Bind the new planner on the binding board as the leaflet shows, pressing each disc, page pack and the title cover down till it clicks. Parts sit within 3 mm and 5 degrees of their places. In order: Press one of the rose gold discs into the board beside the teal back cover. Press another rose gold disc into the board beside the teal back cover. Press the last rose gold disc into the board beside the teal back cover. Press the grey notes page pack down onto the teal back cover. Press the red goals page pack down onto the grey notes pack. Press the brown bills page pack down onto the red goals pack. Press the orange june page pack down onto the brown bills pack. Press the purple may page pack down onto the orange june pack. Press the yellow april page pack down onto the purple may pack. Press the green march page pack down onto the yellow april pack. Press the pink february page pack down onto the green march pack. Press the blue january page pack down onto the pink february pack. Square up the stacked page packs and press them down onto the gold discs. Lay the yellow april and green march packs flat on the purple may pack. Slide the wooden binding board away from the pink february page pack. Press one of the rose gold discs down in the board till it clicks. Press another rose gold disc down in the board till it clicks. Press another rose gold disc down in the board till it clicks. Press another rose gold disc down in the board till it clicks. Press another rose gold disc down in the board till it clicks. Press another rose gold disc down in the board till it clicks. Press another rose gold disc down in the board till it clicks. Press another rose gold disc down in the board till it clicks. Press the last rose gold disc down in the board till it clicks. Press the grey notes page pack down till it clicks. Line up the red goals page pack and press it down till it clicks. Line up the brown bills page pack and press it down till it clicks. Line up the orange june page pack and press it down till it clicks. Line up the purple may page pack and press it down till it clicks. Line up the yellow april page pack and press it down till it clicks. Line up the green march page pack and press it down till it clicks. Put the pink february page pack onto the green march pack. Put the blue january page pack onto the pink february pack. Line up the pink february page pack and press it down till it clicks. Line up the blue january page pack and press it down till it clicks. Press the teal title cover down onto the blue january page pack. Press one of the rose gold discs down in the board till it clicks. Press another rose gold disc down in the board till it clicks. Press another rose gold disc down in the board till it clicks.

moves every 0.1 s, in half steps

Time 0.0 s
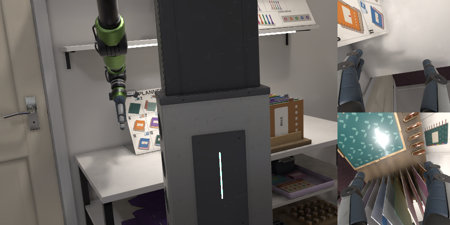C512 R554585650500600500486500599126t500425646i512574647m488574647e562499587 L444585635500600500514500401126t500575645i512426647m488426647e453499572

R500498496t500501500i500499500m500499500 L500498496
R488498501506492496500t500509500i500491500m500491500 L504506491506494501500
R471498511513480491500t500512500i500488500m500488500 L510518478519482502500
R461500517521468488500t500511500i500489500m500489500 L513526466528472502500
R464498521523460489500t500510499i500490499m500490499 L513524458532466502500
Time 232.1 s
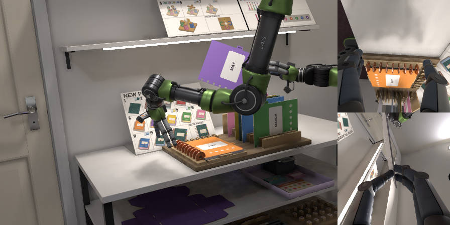C512 R593538626407466490522466409000t500494644i512506646m488507646e714547558 L489598603520598508462500593126t500575645i512426647m488426646e563552546

R424552430464524516500
R425552428463524518500
R430552428465524519500
R434556432465524519500t500525485m500476486
R443560438464524516500
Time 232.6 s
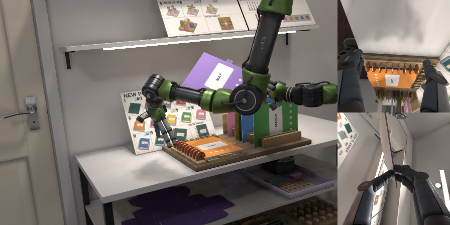C512 R577550612413455517513444418000t500494644i512506646m488507646e713551582 L489598604520598508462500593126t500575645i512426647m488426646e563552546

R449564448465524515500
R455568459464526512500
R461576471464528507500
R464582481464528506500
R469588490463528503500
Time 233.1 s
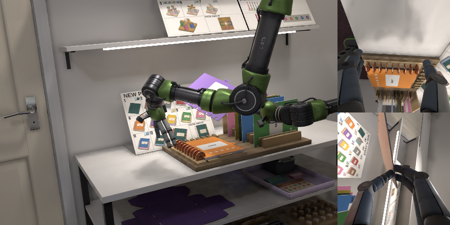C512 R567565604423456546504425434000t500494644i512506646m488507646e692556586 L489598603520598508462500593126t500575645i512426647m488426646e563553546

R473590496463528503500
R478594496463528505500
R479596493464528506500
R485588493474520504500
R494574495486510502500
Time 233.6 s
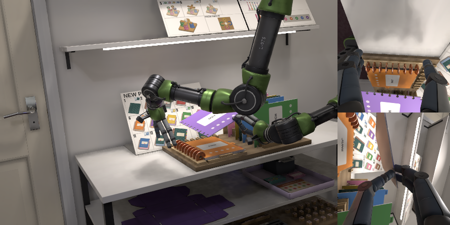C512 R562586604436468570496411456000t500494644i512507646m488507646e673555581 L489598603520598508462500593126t500575645i512426647m488426646e563553546

R501554498
R504536500
R504518500
Rt500524486i500477487m500475485
hold
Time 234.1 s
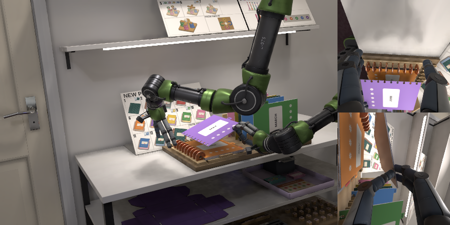C512 R562594604437470571495410458000t500494644i512507646m488507646e669555579 L489598603520598508462500593126t500575645i512426647m488426646e563553546

hold
R501512503
R502524505500502500500
R502536505
R502538501503502499500
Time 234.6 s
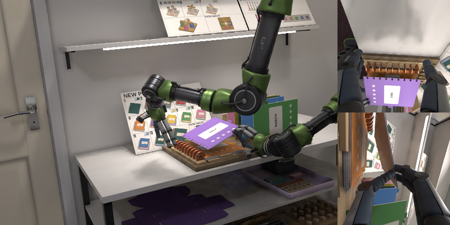C512 R562598605437470572495410458000t500494644i512507646m488507646e667554579 L489598603520598508462500593126t500575645i512426647m488426646e563553546

R501534498
R501524498
R503512499
hold
R503500499
hold
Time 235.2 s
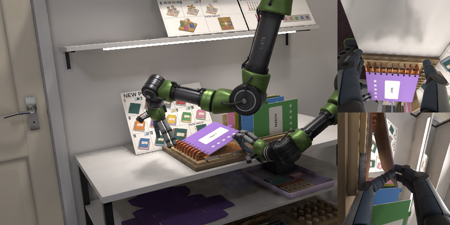C512 R562603605437470572494410457000t500494644i512507646m488507646e663553577 L489598603520598508462500593126t500575645i512426647m488426646e563553546

hold
R501498498498498499500 L521498507
R499498497t500523487m500474484 L541498517501498498500
R497498497497500501500 L557498524
R494498495 L561496526501498498500
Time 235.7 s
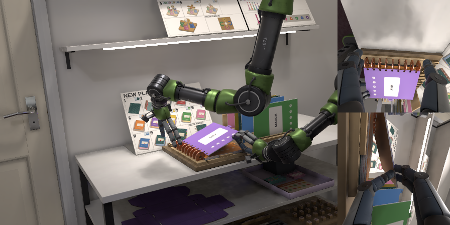C512 R561603604437471572494409458000t500494644i512507646m488507646e663553578 L495598606520598508461500592126t500575645i512426647m488426646e566553545

R490498493499500502500 L559498525499500497500
R488498492 L557498524500500496500
R490500493 L559498525
R492500494 L559498525502498496500
R495498497499500497500 L559496525502498496500
